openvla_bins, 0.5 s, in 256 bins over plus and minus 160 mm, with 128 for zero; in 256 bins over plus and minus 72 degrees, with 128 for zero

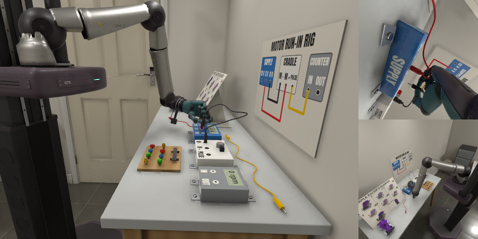R 102 12 776, 23 48 -85, 97 -4 24, 0, tips 18 36 106, 19 55 109, 7 45 63, -10 43 56, -22 42 51. Base. Camera 315, 1 -96 -28

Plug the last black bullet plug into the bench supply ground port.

126 139 132 128 128 128 0 128 129 127 128 128 128 128 128 128 128 128 128 128 128 128 128 128 128
